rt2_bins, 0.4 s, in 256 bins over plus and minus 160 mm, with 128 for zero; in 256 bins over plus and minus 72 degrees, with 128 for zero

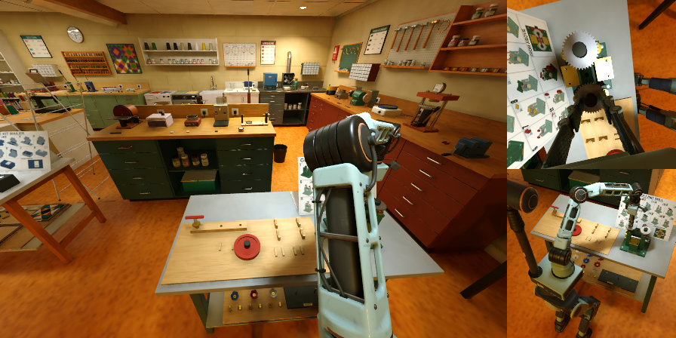R 545 -208 214, 0 1 -100, -98 -22 0, 40. Base. Camera 9 143 677, 84 8 -54, 9 -100 0

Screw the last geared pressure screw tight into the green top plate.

0 128 129 129 128 127 211 181 128 128 128
